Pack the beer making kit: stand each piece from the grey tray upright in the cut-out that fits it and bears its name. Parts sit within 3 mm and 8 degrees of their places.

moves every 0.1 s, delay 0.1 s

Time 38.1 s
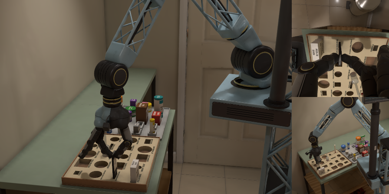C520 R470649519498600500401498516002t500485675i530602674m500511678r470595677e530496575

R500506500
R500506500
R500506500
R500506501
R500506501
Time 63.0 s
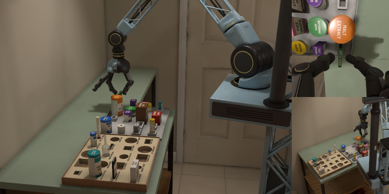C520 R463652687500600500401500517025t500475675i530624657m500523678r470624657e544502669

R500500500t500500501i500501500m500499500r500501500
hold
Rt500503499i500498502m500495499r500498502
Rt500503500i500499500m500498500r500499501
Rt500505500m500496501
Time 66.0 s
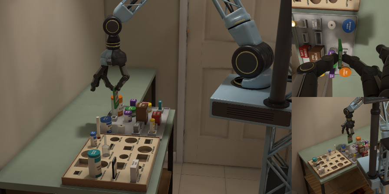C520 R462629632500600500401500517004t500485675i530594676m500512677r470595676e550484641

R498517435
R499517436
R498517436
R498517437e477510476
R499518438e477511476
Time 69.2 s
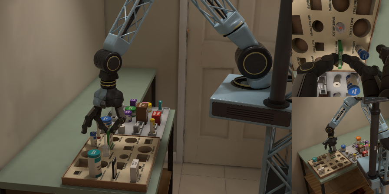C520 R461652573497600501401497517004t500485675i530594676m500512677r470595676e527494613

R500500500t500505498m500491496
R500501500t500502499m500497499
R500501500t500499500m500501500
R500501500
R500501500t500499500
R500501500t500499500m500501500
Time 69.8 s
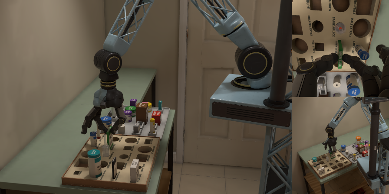C520 R461652573497600501401497517007t500483675i530594676m500514678r470595676e526494612

Rt500496500i500504498m500504500r500504498
R500498501t500492500i500512494m500509500r500512494
R500490501t500489500i500516491m500511500r500520489
R502481503500501500500i500520488m500509500r500520488
R507469512500505500500r500515489
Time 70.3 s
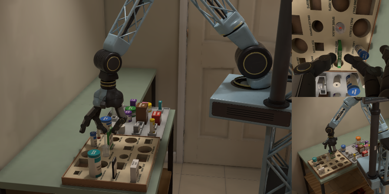C520 R461651574497600501401497517021t500477675i530604671m500521678r470606670e527494613

R514462525500511500500i500510493r500510492
R520466541500517500500i500508494
R526479551500521499500i500507495
R529493556500524498500r500503497e530484516
R530502557500525499500r500502498
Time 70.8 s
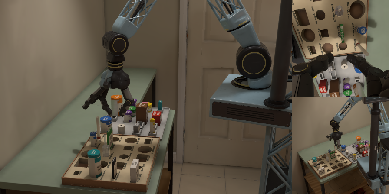C520 R468636588497600501407497537031t500471675i530623658m500526678r470623659e543483617

R531507557500525499500
R530510557500524499500r500504497
R529511557500524499500
R530511557500524499500r500502498
R530511557500524499500
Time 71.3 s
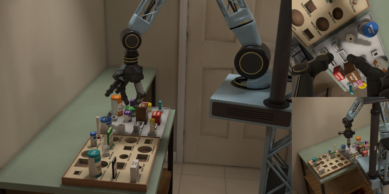C520 R483640616499600501431498572032t500471675i530624657m500526678r470624657e553478624

R530511556500524500500
R530511557500524500500
R530511557500525500500e508501521
R530511557500524499500
R529512557500524499500
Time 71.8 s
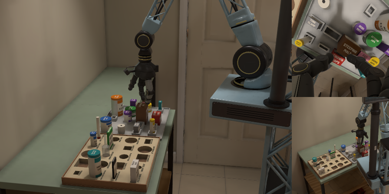C520 R497645642499600500463500593032t500471675i530624657m500526678r470625657e558478632

R529512555501524500500
R528513552501523500500
R525512545500519500500
R519512537500515500500
R512510524501510500500
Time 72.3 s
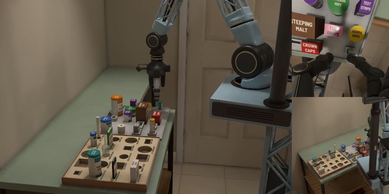C520 R512651671500600499506501600032t500471675i530624657m500526678r470625657e560481644

R507508514501506499500
R502504506
hold
R500500499
hold
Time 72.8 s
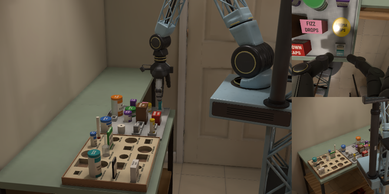C520 R515655679500600500517500599032t500471675i530624657m500526678r470625657e559483649

hold
R499509500
R499518500
R499521500
R500516500
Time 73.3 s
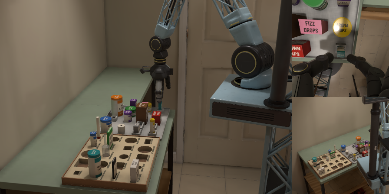C520 R515657678500600500516500599032t500471675i530624657m500526678r470625657e556485650

R501509499
hold
R500500500
hold
hold
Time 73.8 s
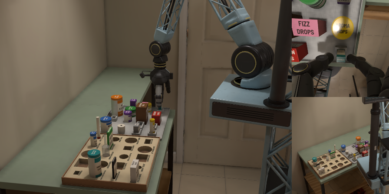C520 R515662678501600500516500599032t500471675i530624657m500526678r470625657e553487652

Rt500502500m500497500
Rt500506500m500493500
Rt500509500m500490500
Rt500510500m500495500
Rt500504500m500495500
Rt500500499m500495498r500499501
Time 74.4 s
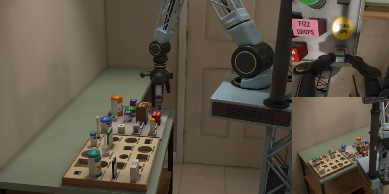C520 R515662678500600500516500599019t500478676i530624657m500520679r470625657e553487652

Rt500502499i500497502m500489496r500495505
Rt500506497i500493506m500485494r500493506
R500495500t500508497i500493506m500487495r500493506
R500487500t500509497i500492506r500492506
R499472498i500492506r500492506e523484488
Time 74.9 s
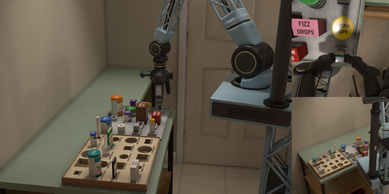C520 R515662678501600500516500599017t500477675i530619662m500518678r470619662e553487652

R497455495i500492506m500487495r500492506e534476477
R493445486i500492505r500492505e536472466
R485447472500499500500i500492505r500492505
R477458458
R472471448i500494503r500494504
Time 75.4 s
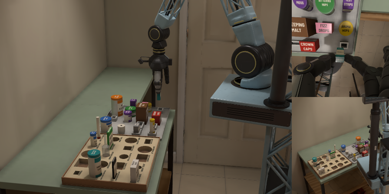C520 R513644675500600500517500599017t500478675i530608670m500518678r470608670e567476639

R470483443
R469492440i500495502r500497502
R468498440i500495502r500500499
R468500439i500495502
R468501440i500496502r500500499
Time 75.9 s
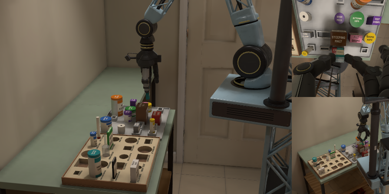C520 R498633645500600501516499599017t500478675i530599674m500518678r470601674e567473625

R468500440r500496502
R469501440r500494503
R468501440e479507486
R468501440
R469500441
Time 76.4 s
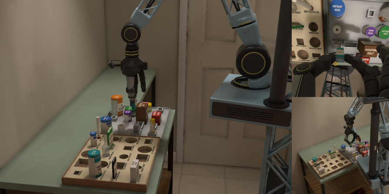C520 R482633615501600501516499599017t500478675i530595676m500518678r470597676e557476616

R469500440499501501500
R469500440
R469501441
R468501441
R469501440e474517478
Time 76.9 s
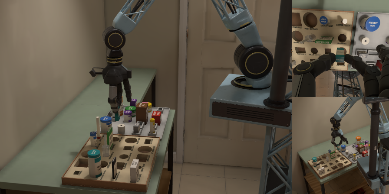C520 R466633585500600500517500599017t500478675i530595676m500518678r470596676e544481605

R468500440e474518477
R469500441e475520475
R469501441e475522473
R469505441e474525472
R469509442e472528470
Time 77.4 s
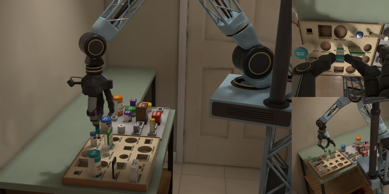C520 R451634555501600500517500599017t500478675i530595676m500518678r470596676e531491593

R471518445e471532469
R474528451e471535470
R479537462e473535474
R487539476e478530481
R494533488e485521489
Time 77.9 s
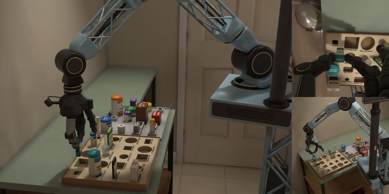C520 R437644529501600500517499599017t500478675i530595676m500518678r470596676e517507578

R498522496
R499512500
R500505501
R500502501
hold
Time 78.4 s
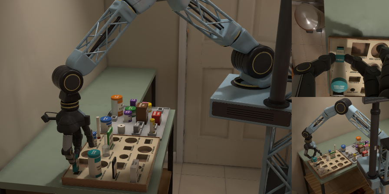C520 R435655526500600500517500599017t500478675i530595676m500518678r470596676e512514574

hold
R501501500
R500502501
R500504501
R501505501
R502506500
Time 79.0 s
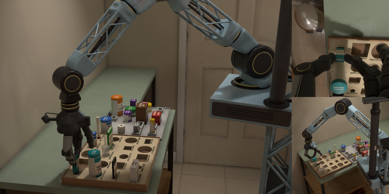C520 R435656526500600500517500599017t500478675i530595676m500518678r470596676e512515574

R501506500
R500506500
R499505500
R500505500
R500506500
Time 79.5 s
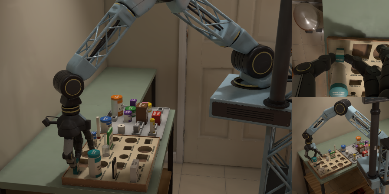C520 R435659526500600500517500599017t500478675i530595676m500518678r470596676e511516573

R500507501
R500505501
hold
hold
Rm500488496r500499500
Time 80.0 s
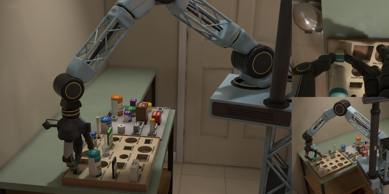C520 R435661526500600500517500599017t500478675i530595676m500518678r470596676e510517573

hold
Rt500507498m500490497
R500500500t500502499m500496499
R500501500t500499500m500500499r500501500
Rm500500499
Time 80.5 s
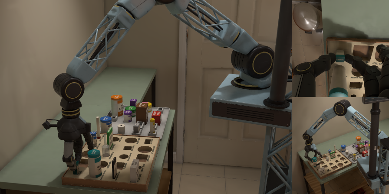C520 R435661526500600500517500599018t500478675i530595676m500519678r470595676e510517573

R500501500t500499500m500500499
R500501500t500499500m500501500
Rt500497500m500502500
Rt500492500i500509496m500508500r500508496
R501498501t500490500i500517491m500511500r500517491
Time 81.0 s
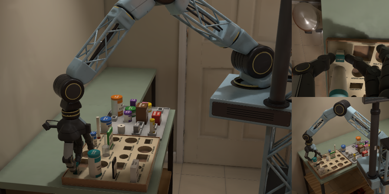C520 R435662526500600500517500599023t500475676i530595676m500521678r470596676e510518573

R501491502t500488500i500519489m500512500r500517490
R502481504500499500500t500488500i500515490m500512500r500515490
R507469516500497500500t500489500i500512491m500511500r500510492
R513461530500495500500t500493500i500510492m500507500r500511491
R518463547500494500500t500497500i500507494e522464536
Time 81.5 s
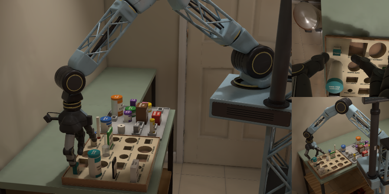C520 R437654530500600500514500599056t500459676i530619662m500538678r470618663e513513575

R523474557500492500500i500504496
R525487564500491499500r500502498
R527493565500490499500i500504497
R527497565500491499500
R526499566501491499500i500504496e518482538
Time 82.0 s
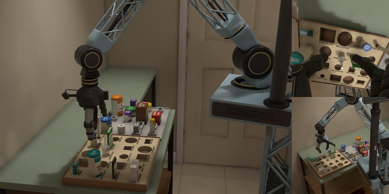C520 R447644555499600499501501600059t500458676i530621660m500540678r470624657e524497594

R526500566501491499500i500501499
R526500566500490499500
R527500565500491499500
R527500565500491500500
R527501565501491500500
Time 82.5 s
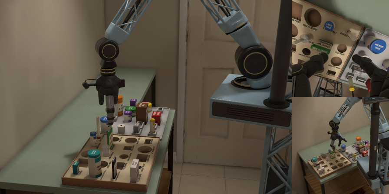C520 R462644591500600499483501599059t500458676i530625657m500540678r470624657e534488612

R527500566501491499500e520491534
R526500566501491499500
R526500566500491499500
R527500565500491500500
R526500565500491500500
